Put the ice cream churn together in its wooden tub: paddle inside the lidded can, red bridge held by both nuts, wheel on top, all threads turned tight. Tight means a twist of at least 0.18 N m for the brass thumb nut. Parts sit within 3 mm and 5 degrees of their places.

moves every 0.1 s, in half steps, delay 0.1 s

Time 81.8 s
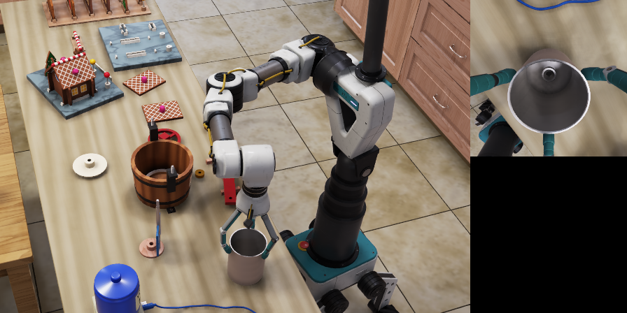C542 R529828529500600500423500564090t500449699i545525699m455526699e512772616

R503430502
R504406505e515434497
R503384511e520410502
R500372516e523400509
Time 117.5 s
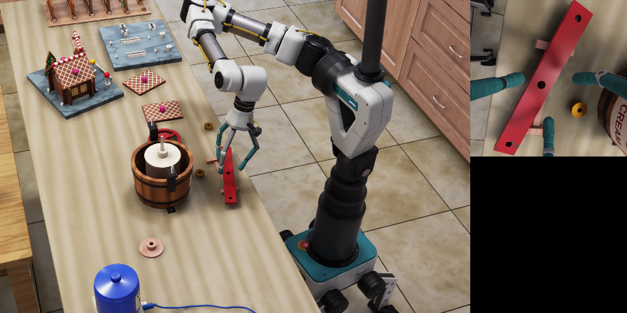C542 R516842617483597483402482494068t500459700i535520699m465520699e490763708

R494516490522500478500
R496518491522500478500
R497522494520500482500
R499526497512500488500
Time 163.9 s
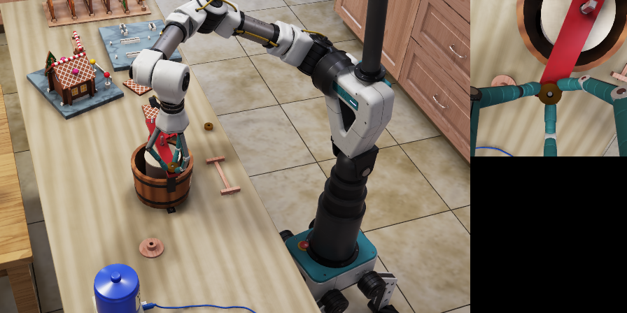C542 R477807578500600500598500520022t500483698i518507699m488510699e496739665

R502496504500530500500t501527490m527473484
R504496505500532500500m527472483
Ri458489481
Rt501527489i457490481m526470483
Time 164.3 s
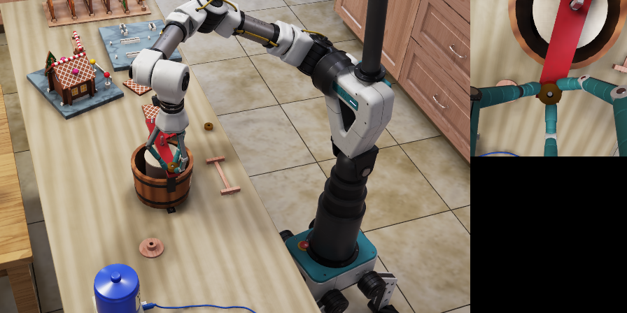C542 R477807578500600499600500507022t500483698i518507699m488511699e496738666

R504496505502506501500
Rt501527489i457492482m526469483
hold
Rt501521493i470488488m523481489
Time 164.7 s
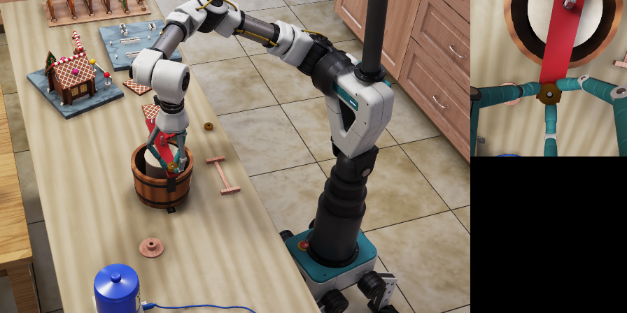C542 R477807578500600500600500502022t500483698i518507699m488511699e496738666

R504498505500502500500t500507498i488498497m507492497
Rt500499500i501500500m499500500
Rt500499500i501501500
Rt500499500i502502500m499500500
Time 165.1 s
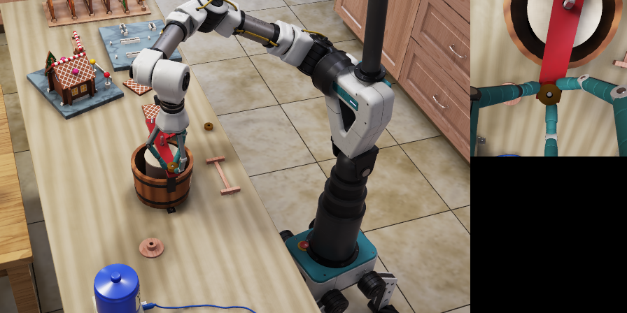C542 R477807578500600500600500502025t500482699i519506699m487512699e496738666

Rt500499500i502502500m499500500
Rt500496500i503503500m495502500
Rt500494500i502503500m493501500
Rt500496500i501504500m494500500
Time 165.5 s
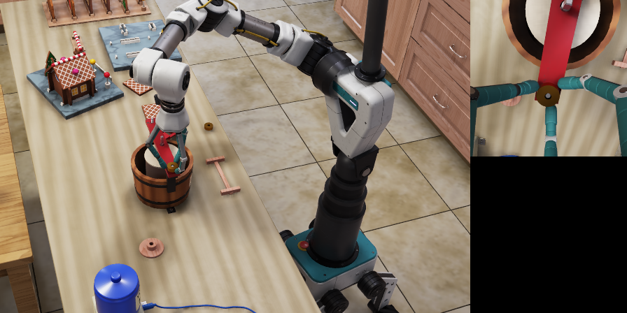C542 R477807579500600500600500501031t500479699i521508699m483513699e496738666

R504492498m497499500
R503476499
R507458509498498503500
R515446534497492510500
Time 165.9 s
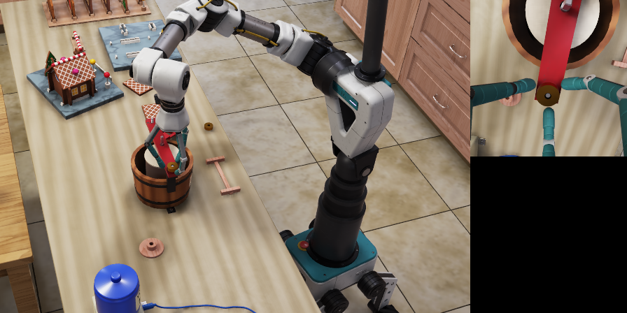C542 R477806579500600500600500501038t500475699i522512699m478513699e496738666

R522446562496486519500i500501500
R528464579494478526500
R528484582492474533500e514472610
R528500575496470535500
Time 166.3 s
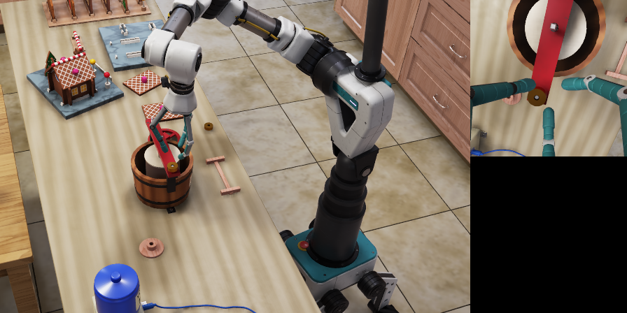C542 R479798587491599497599510509039t500475699i522513699m478513699e498732678

R527506569498468536500
R526512566501466533500
R526516566501466533500
R526518571505466531500
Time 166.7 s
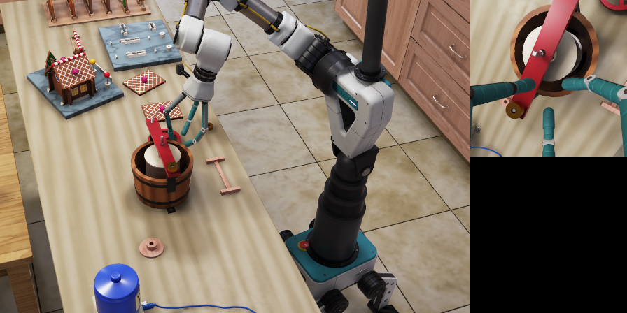C542 R482799600470595490591531527039t500475699i522513699m478513699e501729695

R527520572508466530500
R526522574511464529500
R525526575514464527500e517518582
R524530577516464524500
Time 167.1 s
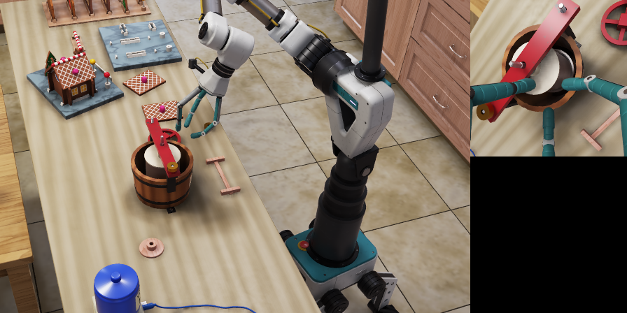C542 R485802612455588485576546546039t500475699i522513699m478513699e504731710

R525530580518462520500
R524534581523462516500
R524536581525462512500
R522538580525462508500
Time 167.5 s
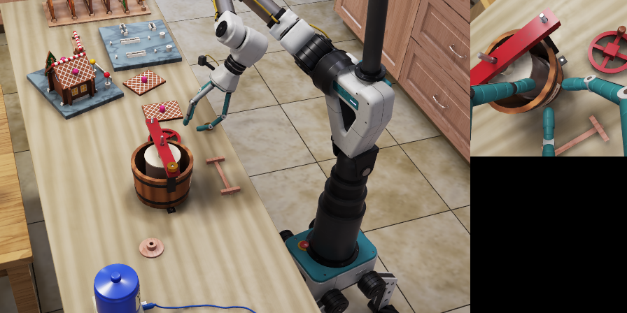C542 R489808626447583483556549567039t500475699i522513699m478513699e507736724

R522538578527462502500
R521538575527462497500
R520538572529462494500e522588578
R518538568528462488500
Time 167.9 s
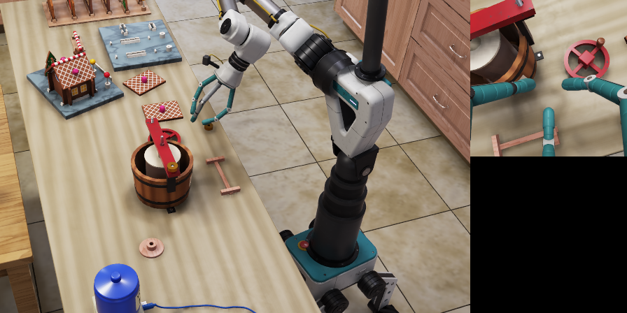C542 R492815641449584483536539585039t500475699i522513699m478513699e510747738

R514538566527464486500
R513538561527466481500
R512538558527466479500
R511538553524466475500
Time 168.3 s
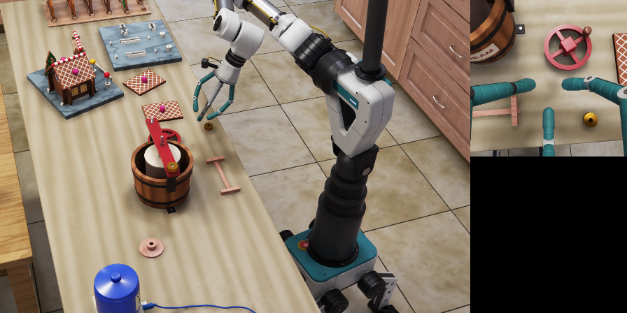C542 R495823653459590487518522596039t500475699i522513699m478513699e514761750

R511540553521466473500
R511542553519468472500
R511548555517470471500
R510558557516474472500
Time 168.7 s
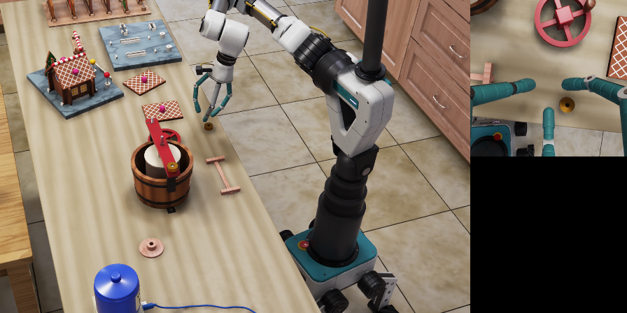C542 R498831663477597493499507600039t500475699i522513699m478513699e519771756

R510562557513478478500
R510556546508486486500
R508542530504492493500
hold
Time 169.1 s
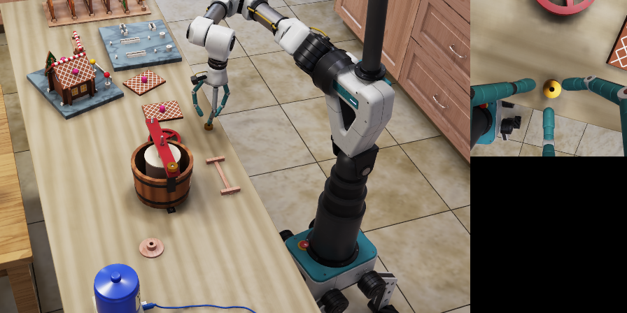C542 R500842674492600499486500599039t500475699i522513699m478513699e524779760

R503508502
hold
hold
hold
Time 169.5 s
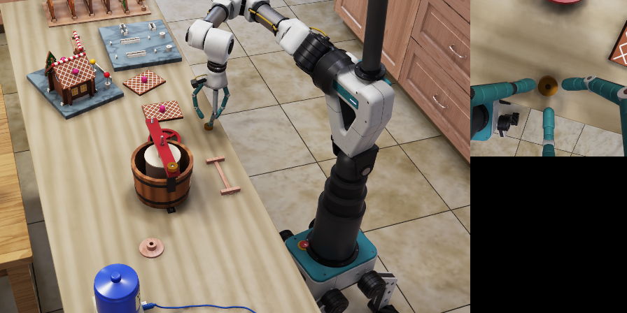C542 R501845675493600499484500599039t500475699i522513699m478513699e525781762

R501504498499500497500
R498512499500500493500
R498520499502502489500
R499526497502502489500
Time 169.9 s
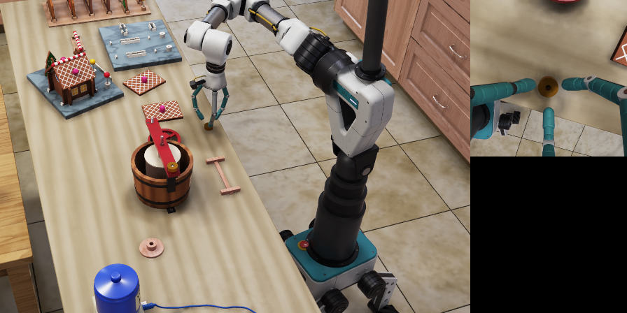C542 R501846675496600499484500599039t500475699i522513699m478513699e525781761

R499526497
R501524498
R503514499
hold
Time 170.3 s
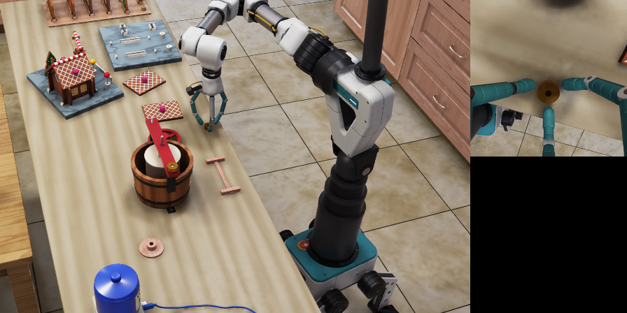C542 R500851675500600500485500599039t500475699i522513699m478513699e524781761

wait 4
R501498498
R500498500
hold
hold
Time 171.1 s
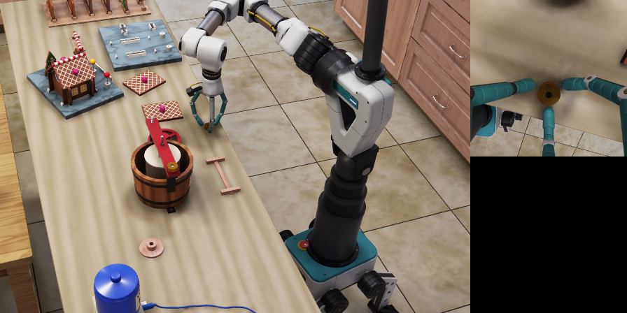C542 R500852675499600500485500599039t500475699i522513699m478513699e524781761

hold
Rt500501500i498499500m502499500
Rt500507500i493496500m507496500
Ri495497500m505497500
Rt500504499i494496498m506496498
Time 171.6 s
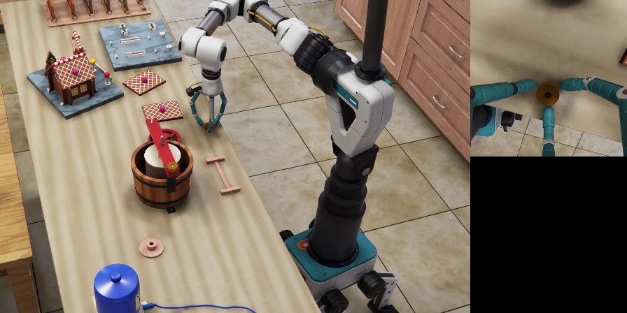C542 R500852675499600500485500599034t500477699i520512699m480512699e524781761

Rt500509497i488492495m513492495
Rt500515495i480488492m520488492
Rt500516495i481490493
hold
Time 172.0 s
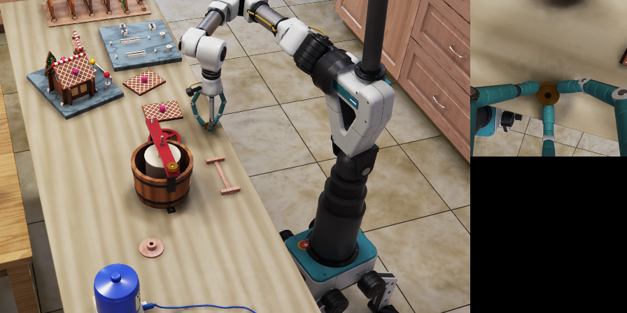C542 R500852675499600500485500599024t500481698i515508698m485509698e524781761

hold
R502478497500498500500t500514496
R499458495500496500500
R492432486500488500500
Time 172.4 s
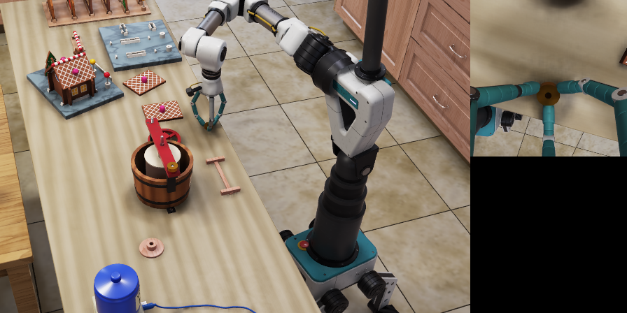C542 R500851675500600500485500599023t500482698i515509698m485509698e524781761

R484418479500476500500
R479418473500464500500
R477426472500458500500
R477436472500454500500
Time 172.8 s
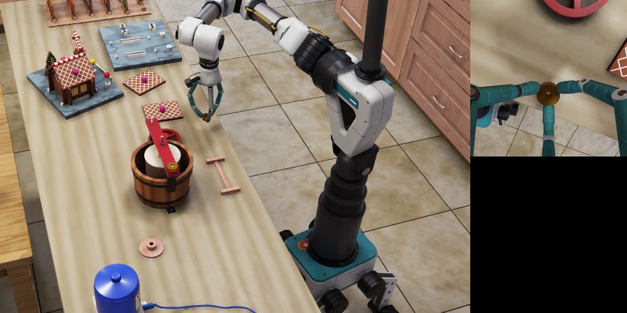C542 R497839673500600500473500596023t500482698i515509698m485509698e520776758

R479440473500454500500
R477444472500452500500
R477446472500452500500
R475448471500454500500
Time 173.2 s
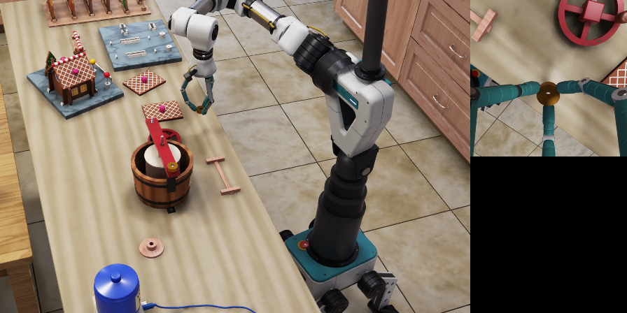C542 R493828668500600499447501585023t500482698i515509698m485509698e515770752

R474448469500454500500
R473448468500454500500
R473450468502452501500e480464467
R471452467502452501500
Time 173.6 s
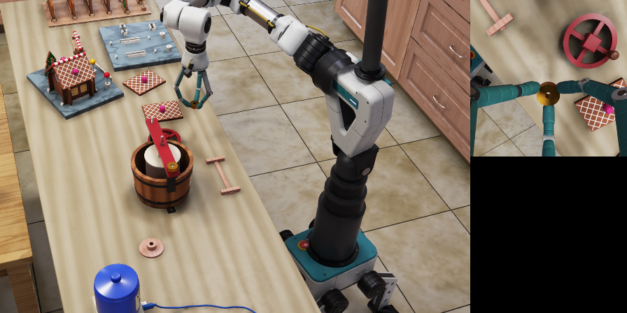C542 R488819663501600499425501566023t500482698i515509698m485509698e511764746

R472452465499454502500
R470454464499454502500
R470456464499454502500
R469456463500452500500
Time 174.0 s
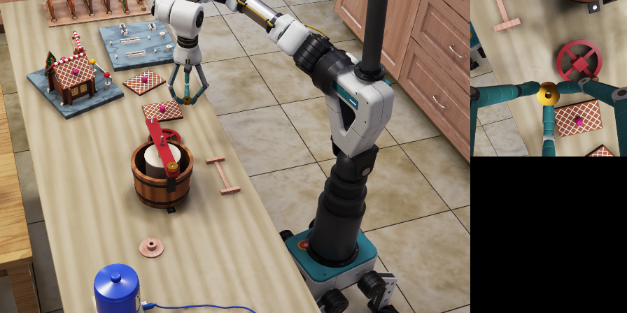C542 R482811657500600500409500542023t500482698i515509698m485509698e507758740

R467458462500452500500
R465460461500452500500e483470458
R465464461499454502500e483474455
R464464458499454502500e484474456
